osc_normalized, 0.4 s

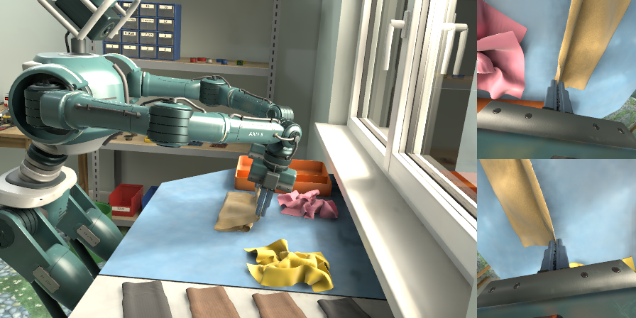R 543 -137 798, -20 1 -98, 98 -5 -20, 2. L 532 72 797, -21 0 -98, -98 -4 21, 2. Base. Camera 541 -1229 1242, -6 96 -28, 100 7 6

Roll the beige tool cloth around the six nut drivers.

[0.101, -0.008, -0.171, 0.000, 0.000, 0.000, 0.96, 0.092, -0.009, -0.166, 0.000, 0.000, 0.000, 0.97, 0.000, 0.000, 0.000]
